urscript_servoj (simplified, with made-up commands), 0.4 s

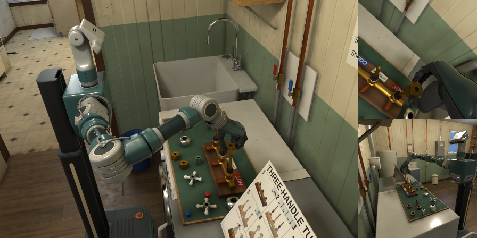R joints 125 74 -111 101 -90 65 -160, 550 -335 210, 0 1 -100, 99 15 0, 30, tips 15 23 124, 24 67 125, 6 69 126, -10 43 56, -22 42 51. Torso joints 638. Base. Camera 296 -1163 903, 8 83 -55, 99 -13 -6
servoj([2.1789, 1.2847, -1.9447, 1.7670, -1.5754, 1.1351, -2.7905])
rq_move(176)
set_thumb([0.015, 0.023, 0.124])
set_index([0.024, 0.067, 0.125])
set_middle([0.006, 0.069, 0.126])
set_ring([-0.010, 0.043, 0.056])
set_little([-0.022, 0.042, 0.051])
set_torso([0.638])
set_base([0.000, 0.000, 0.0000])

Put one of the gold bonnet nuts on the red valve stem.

servoj([2.1274, 1.2990, -1.9595, 1.7844, -1.6121, 1.0766, -2.7785])
rq_move(215)
set_thumb([0.017, 0.044, 0.118])
set_index([0.023, 0.057, 0.122])
set_middle([0.006, 0.059, 0.121])
set_ring([-0.010, 0.042, 0.056])
set_little([-0.021, 0.042, 0.051])
